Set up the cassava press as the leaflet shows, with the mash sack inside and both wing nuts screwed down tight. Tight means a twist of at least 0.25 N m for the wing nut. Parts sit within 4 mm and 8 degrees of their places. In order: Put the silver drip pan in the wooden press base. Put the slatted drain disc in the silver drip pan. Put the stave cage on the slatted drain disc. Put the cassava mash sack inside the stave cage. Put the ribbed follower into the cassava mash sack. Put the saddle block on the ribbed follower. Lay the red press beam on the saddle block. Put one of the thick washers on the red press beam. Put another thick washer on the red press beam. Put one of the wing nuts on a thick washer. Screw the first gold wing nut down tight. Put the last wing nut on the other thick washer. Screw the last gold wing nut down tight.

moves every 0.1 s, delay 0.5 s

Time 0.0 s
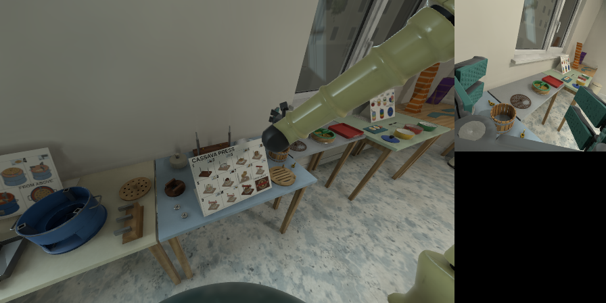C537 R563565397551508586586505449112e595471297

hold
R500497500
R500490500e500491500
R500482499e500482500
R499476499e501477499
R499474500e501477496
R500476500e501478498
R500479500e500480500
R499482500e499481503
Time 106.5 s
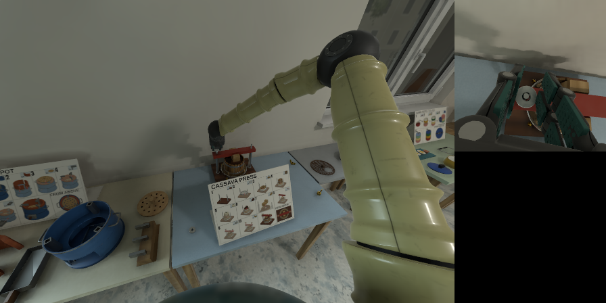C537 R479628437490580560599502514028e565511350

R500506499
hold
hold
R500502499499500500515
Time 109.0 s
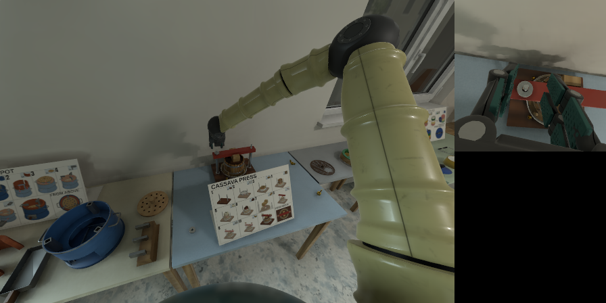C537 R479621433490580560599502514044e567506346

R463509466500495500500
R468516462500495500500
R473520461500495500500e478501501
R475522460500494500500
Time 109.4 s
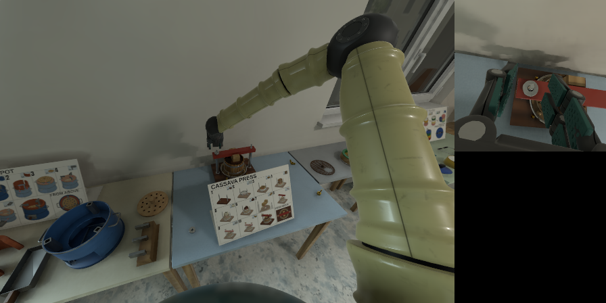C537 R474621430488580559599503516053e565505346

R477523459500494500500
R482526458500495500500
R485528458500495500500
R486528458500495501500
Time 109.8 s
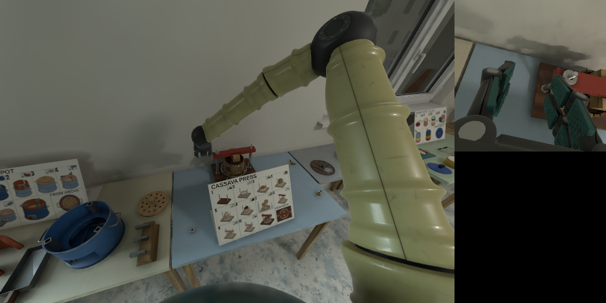C537 R460626414485579559597502523054e556504346

R488529457500495501500
R491529457500495500500e485518510
R493529457500494500500e485519510
R495529456500494500500e488522511
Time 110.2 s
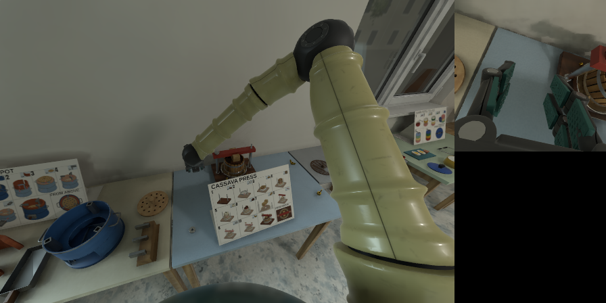C537 R451637396480579558595501531054e548507348

R498529456500495500500e488526512
R502528457500495500500e488525511
R504527457500495501500e488525510
R507525458500495501500
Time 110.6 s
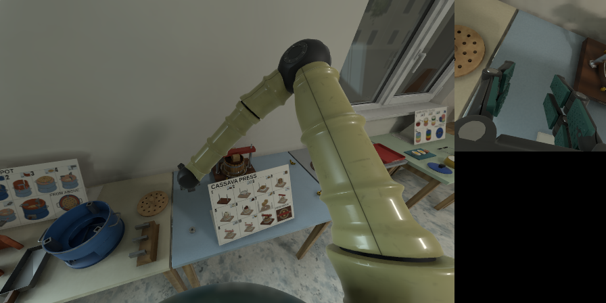C537 R447649378476579557593501538054e542515353

R509521461500495500500
R511517466500496500500
R512514471500497500500
R512510477500497500500e496511503
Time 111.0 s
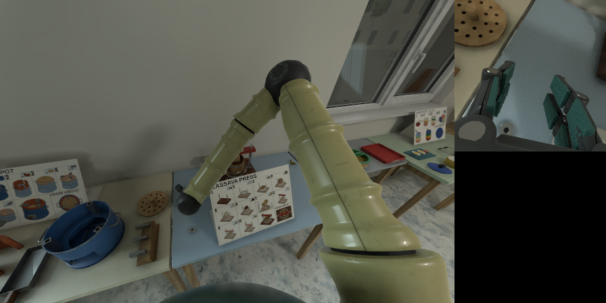C537 R447662359471579555589501545054e537525358

R511507482
R506503490
hold
hold
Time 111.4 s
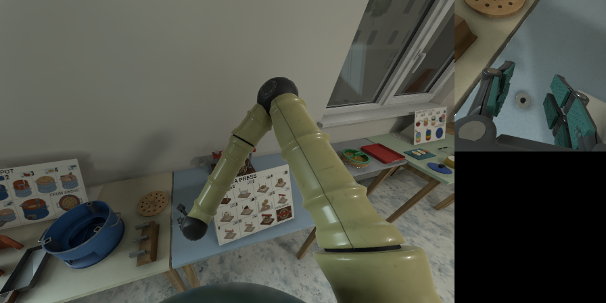C537 R451671343467578553586501551054e533536361

R500500500
hold
hold
hold
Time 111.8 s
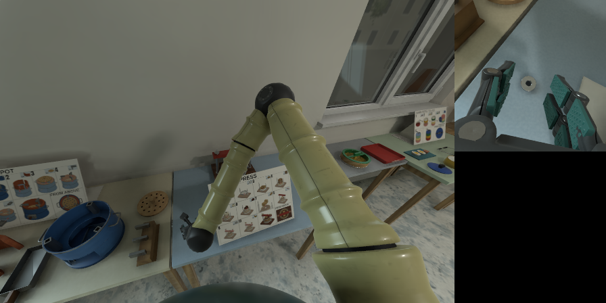C537 R455673336466578552585501553054e532540363

R500501501
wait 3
R497511506
R495522513
R494524515
R494519513500499500500
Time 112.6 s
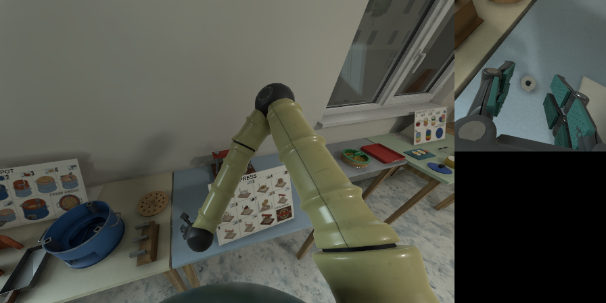C537 R455674337466578552585501553054e532540363

R495514508
R496510506e495505501
R497505503e496502500
hold
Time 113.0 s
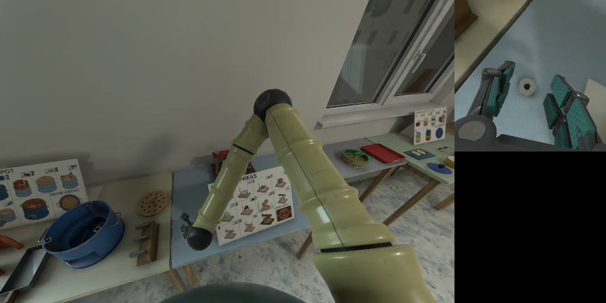C537 R454680340467578552585501552054e532544364

hold
hold
R500500500499500500460
R500500500499500500460
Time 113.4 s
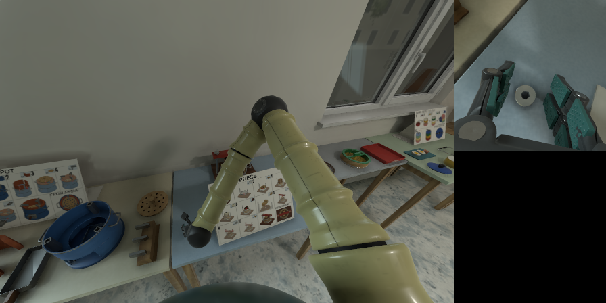C537 R452686344466578552585501553054e530550365

R500500500500500500460
R500500500501500500465
hold
hold
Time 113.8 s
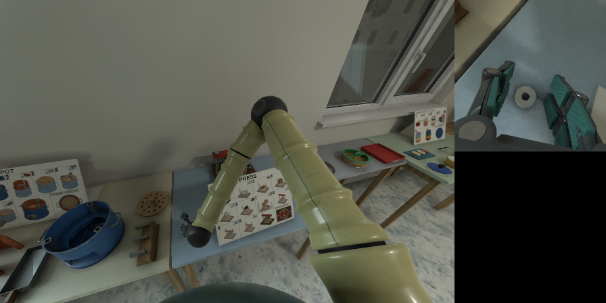C537 R451686344466578552585501553054e530550365

R500499500
R500493500
R500485500
R500478499
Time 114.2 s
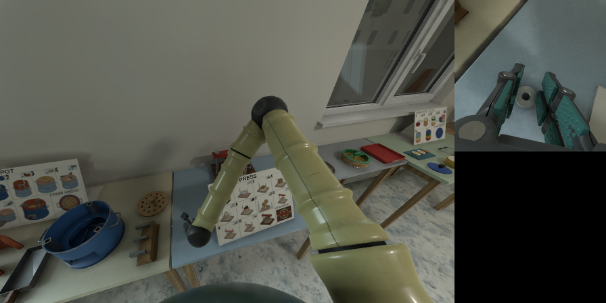C537 R451686344466578552585501553028e531550365

R500475500e504474493
R500475500
R499477501
R500486500
R500496500
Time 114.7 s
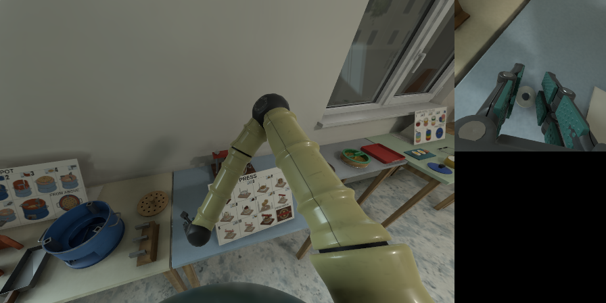C537 R452684344466578552585501553028e531547364

hold
hold
R492492514500502500500
R484484530500504500500e499481493
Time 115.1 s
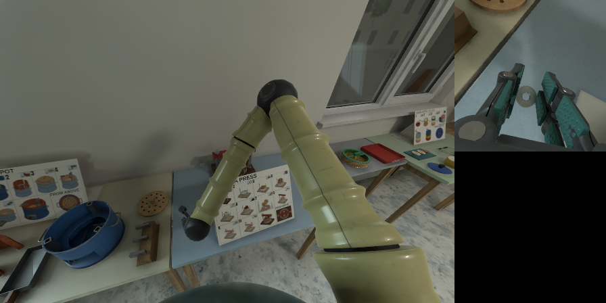C537 R451672344466578552585501553028e534536362

R483479540500505499500e499475490
R486477544500505500500e503475490
R491475546500506500500e507476490
R497473547500506500500e510477490
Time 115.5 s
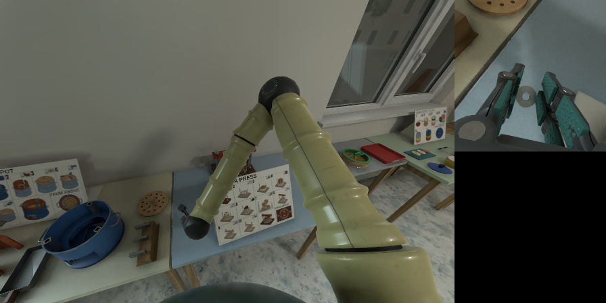C537 R451671344466578552585501553028e534536361

R501472547500506500500e511477490
R505472546500506500500e512478490
R509473545500506500500e512480490
R512473545501506500500
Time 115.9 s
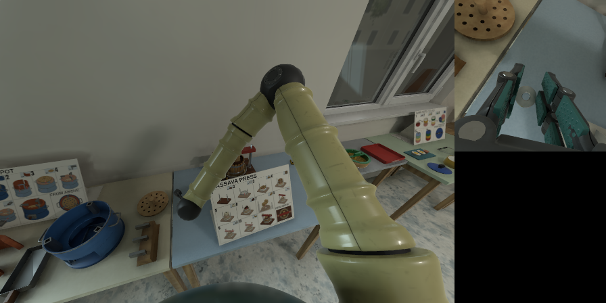C537 R445663360470579554588501547028e534526358

R515474544501506500500
R518474544500506499500
R521474543500506499500
R523474542500506500500
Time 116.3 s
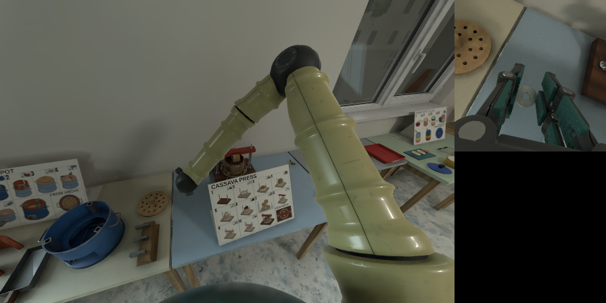C537 R444651381475579556592502539028e539517353

R524476541500505500500
R527477540500506500500
R529478538500506500500
R531478537500506500500
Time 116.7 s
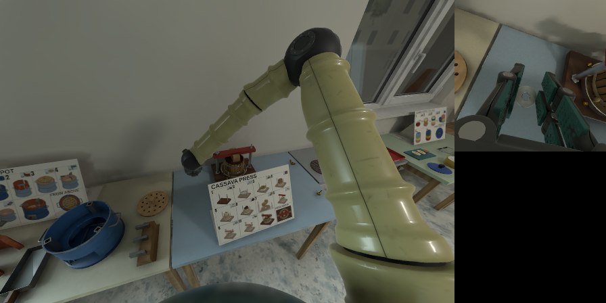C537 R450639400480579558595502531028e545509350

R533480536501506499500
R536481536501506499500
R538483534500506500500
R541485532500506500500
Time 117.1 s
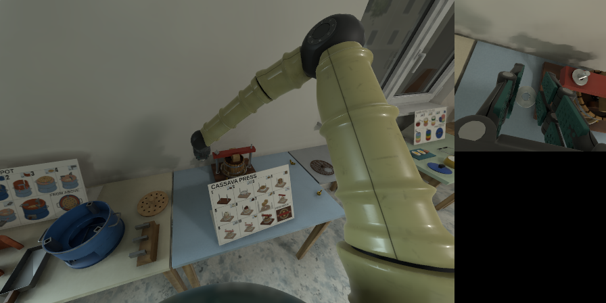C537 R461628419485579559597502523028e552505347

R543488529500506500500
R545490527500506500500
R546494522500506500500e522502497
R548498518501506499500
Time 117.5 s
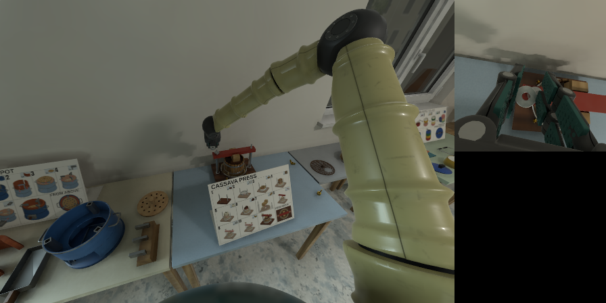C537 R475620435490579561599502514028e561504346

R550503513501505499500
R550508508500505500500
R545511503500505500500
R539513499500505500500
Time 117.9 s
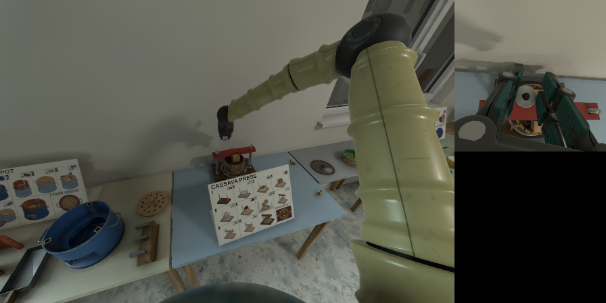C537 R494614448495579561600502505028e573505345

R530513495500504499500
R524512493500503499500
R518510494500503500500
R513508496
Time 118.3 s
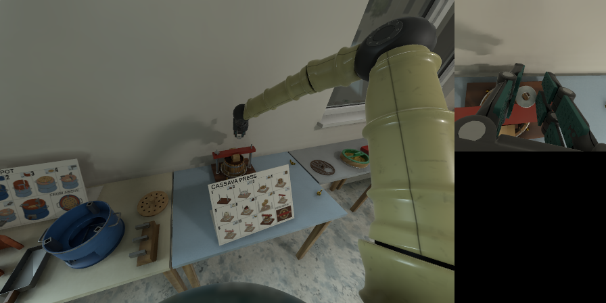C537 R516615455500579561600502497028e584507343

R507505497
hold
hold
hold
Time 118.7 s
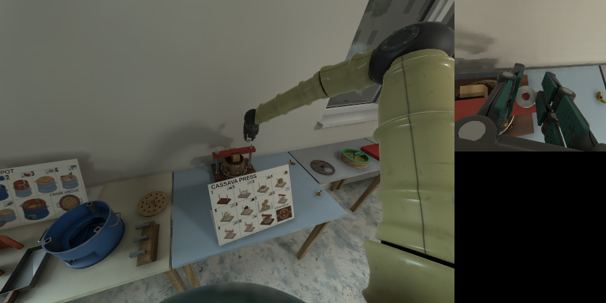C537 R530621453504579561600502491028e591509342

hold
hold
R500501501500501500500
R500504502
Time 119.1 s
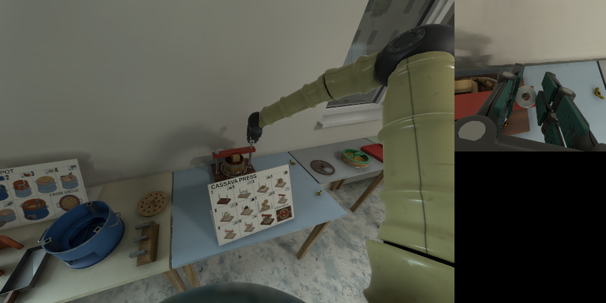C537 R534624452505579561599502490028e593509341

R500507502
R500509501
R499508499
R500508499
hold
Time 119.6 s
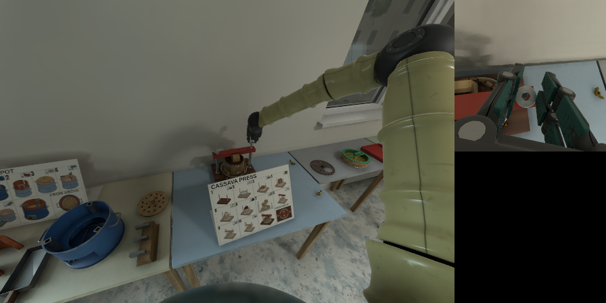C537 R534624453505579561599502489028e593509342

hold
hold
hold
hold
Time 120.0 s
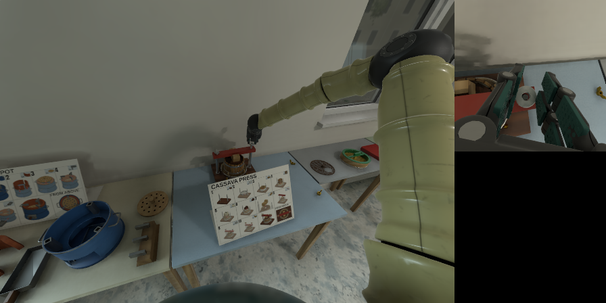C537 R534627453505579561599502489028e592511343

hold
R499504500
R500509500
R500510500e495503503
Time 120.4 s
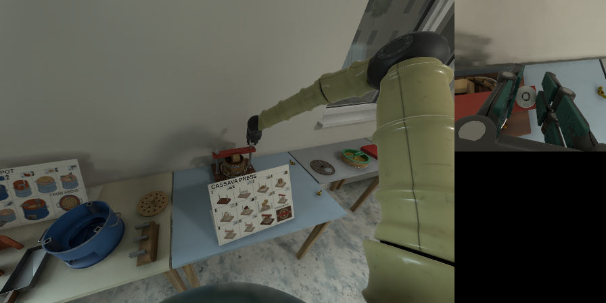C537 R534629453505579561599502489028e592512344

R500508500
R500507499
R500506499
hold
R500503500
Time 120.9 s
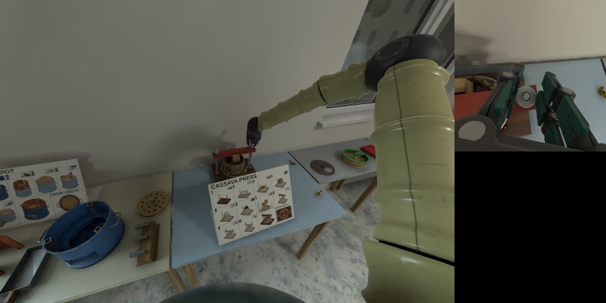C537 R534631453505579561599502489028e592513344

hold
hold
R500503500500500500515
hold
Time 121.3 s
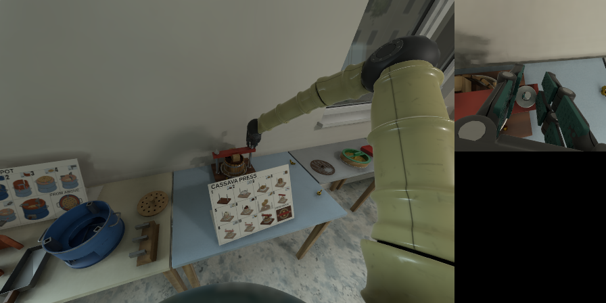C537 R534633453505579561599502489028e591514345

hold
hold
R499492498
R499480496
R498472493
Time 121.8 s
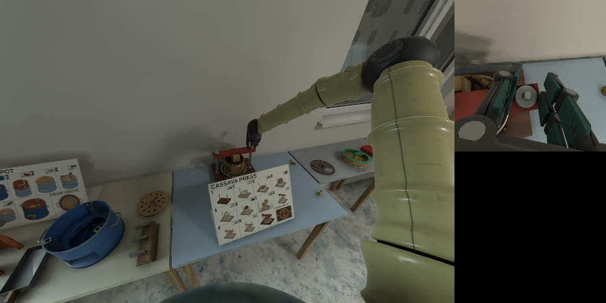C537 R534634453505579561599502489043e591514345

R498469488
R498476489
R499489495
hold
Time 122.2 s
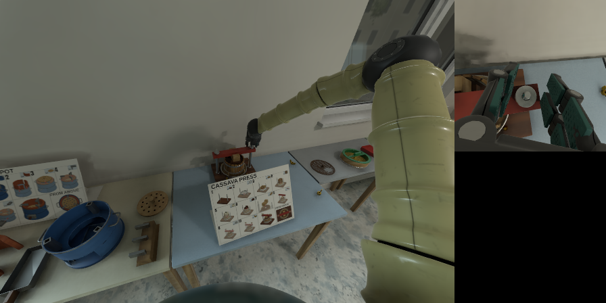C537 R534631453505579561599502489044e591513345

R500501501
hold
hold
hold
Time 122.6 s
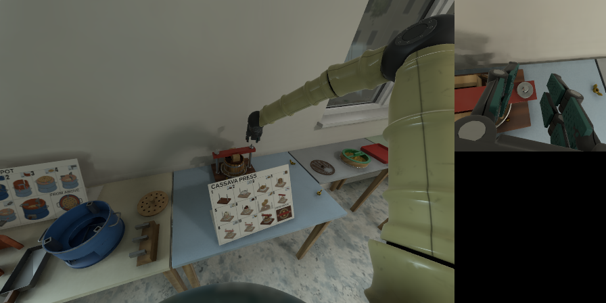C537 R534621449505579561599502489044e594506339

R499499500
hold
R499499499
hold
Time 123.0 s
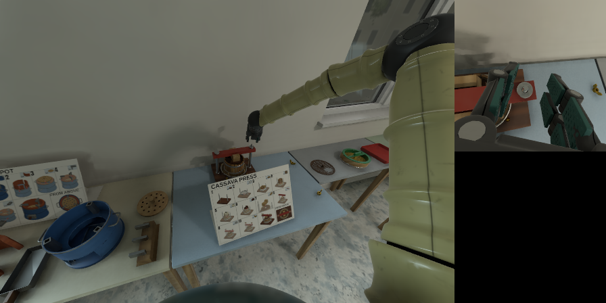C537 R534621449505579561599502489044e594506339

hold
R512498493498492500503
R525497487495484500500
R533498483494481500500
R532502483494481500500
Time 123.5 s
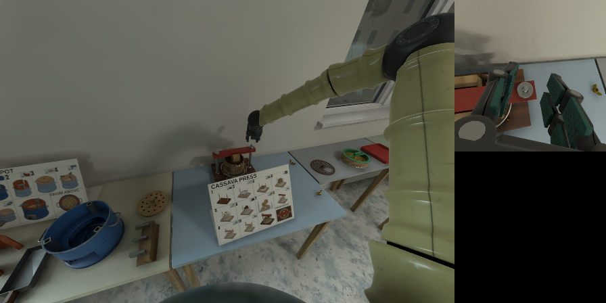C537 R534620449505579561599502489044e594506339

R529506484494481500500
R529507485495481499500
R530508484495481499500
R530511484494481499500
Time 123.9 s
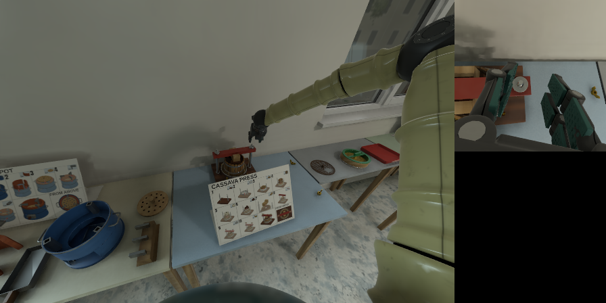C537 R539620446499581559600501500047e602506335

R529512485494481498500
R528513485495481497500
R528513485496481497500
R528513484495481497500
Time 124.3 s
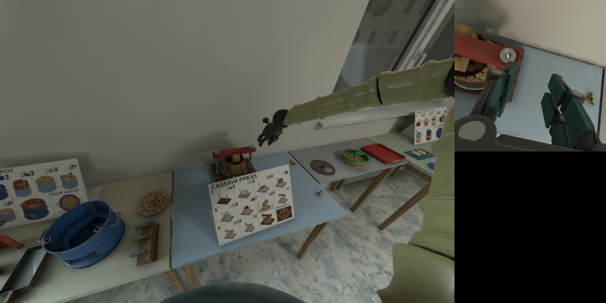C537 R552621439484585551596501529047e624514326

R528515485495482497500
R527515486496482496500
R526515486497481496500
R527515486497481496500
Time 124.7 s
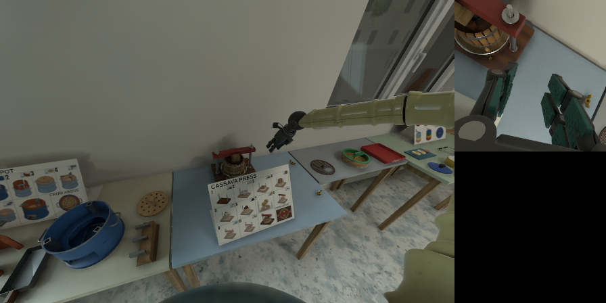C537 R565626433474589538584501554047e642529319

R528516486497481496500
R527516486497482495500
R527517486497482495500
R527517486498481495500
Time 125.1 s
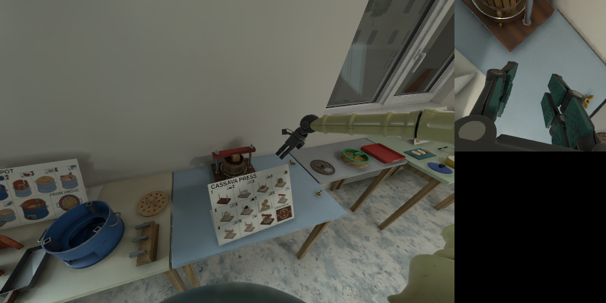C537 R578633427470592525566501575047e651540314

R527517486498481495500
R527517486498482494500
R526517487499482494500
R526517487500482495500
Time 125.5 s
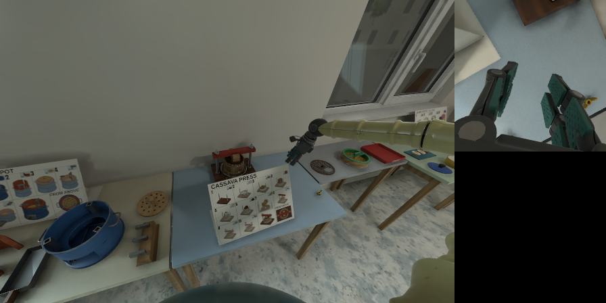C537 R591640421471595514542500591047e656547310

R526517487500482495500
R527518487500481494500
R526518487500481494500
R525518487501482495500
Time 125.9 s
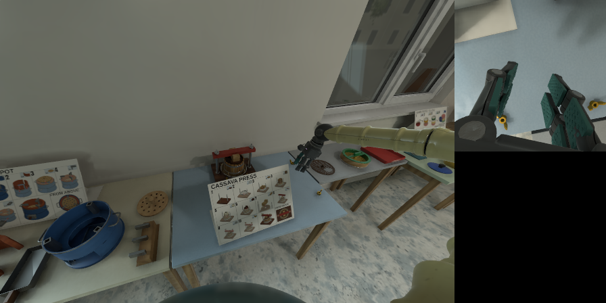C537 R603648415476597504515500599047e659552308

R525518487502482495500
R526519487502482495500
R525519488502482495500
R524518489502483495500
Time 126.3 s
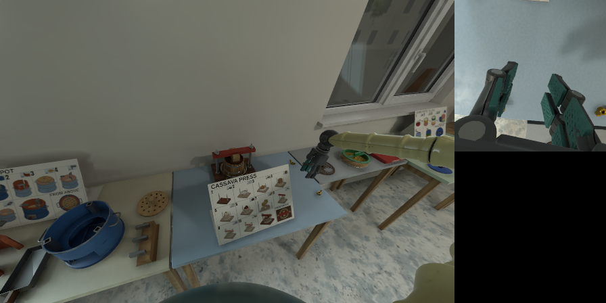C537 R615656410483599499486499599047e662556305

R521515490502485496500
R517512491502487497500
R509507494
R502502498500498499500
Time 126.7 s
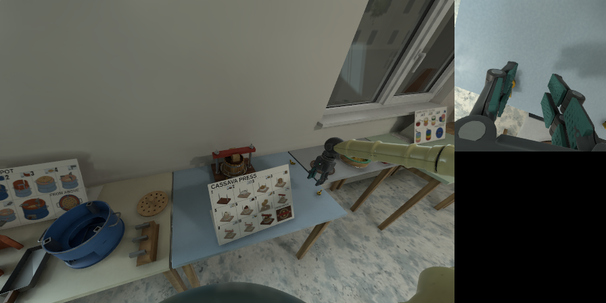C537 R627665404491600498459498591047e665560300

hold
hold
hold
hold
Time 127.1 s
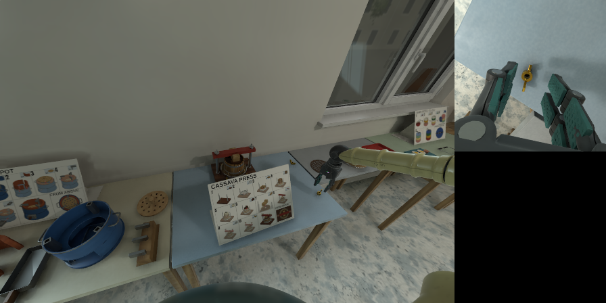C537 R636671400497600500441498581047e668564295

hold
R498499500
hold
hold
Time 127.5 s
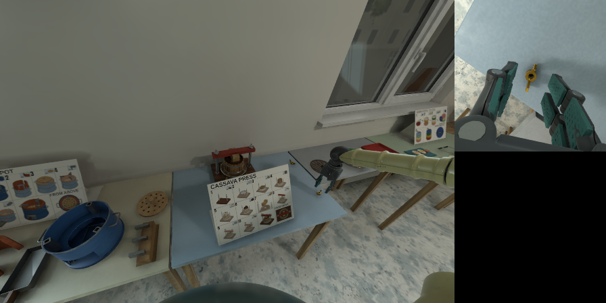C537 R637673399498600500437499578047e668564295

hold
R501509501
R503520503
R503524503
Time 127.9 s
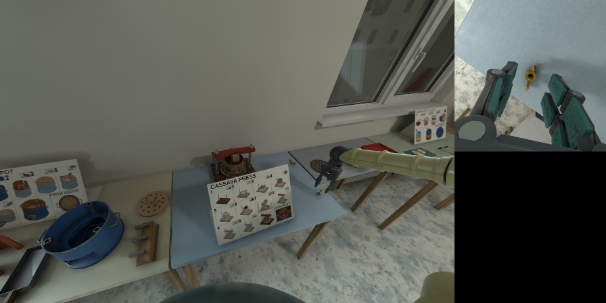C537 R636673399498600500438499578047e667564295

R503522503501501500500
R501518501
R499514500
R499511500
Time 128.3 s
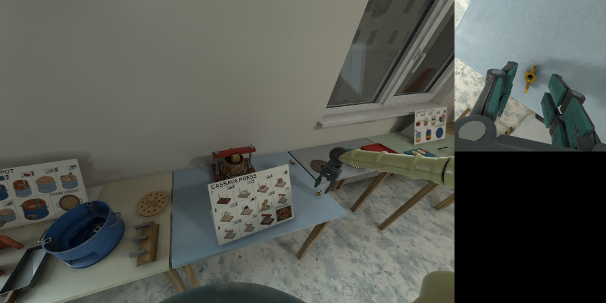C537 R637675400499600500438499578047e668564296

R499507500
R499503499
hold
hold
